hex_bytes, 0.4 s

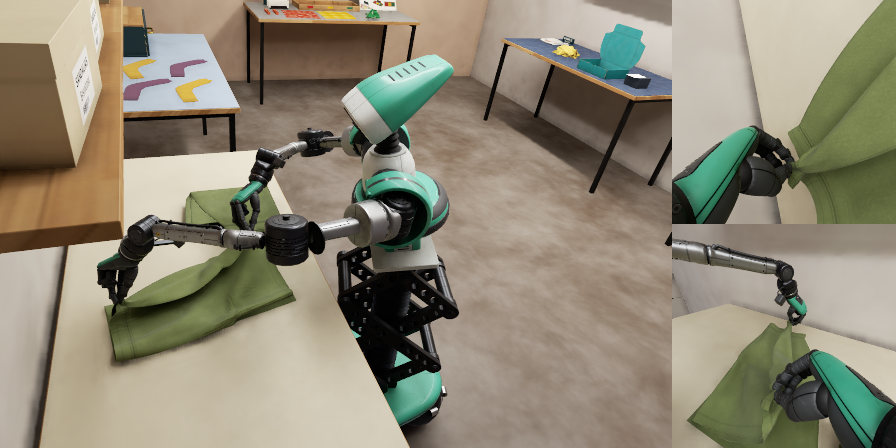R -174 811 1148, 24 83 -51, -84 -9 -54, 0, tips 19 45 122, 26 56 126, 6 51 123, -10 43 56, -22 42 51. L -455 866 880, -10 86 -49, 71 -28 -64, 0, tips 18 -50 120, 25 -60 126, 5 -45 120, -10 -43 56, -22 -42 51. Base. Camera 1748, 5 56 83, 100 -9 0

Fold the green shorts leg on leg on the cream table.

6867CE8977D09157F2FE98008008008008008008008008008008008008008008008467968667237CC81CFFF800800800800800800800800800800800800800800800800800800
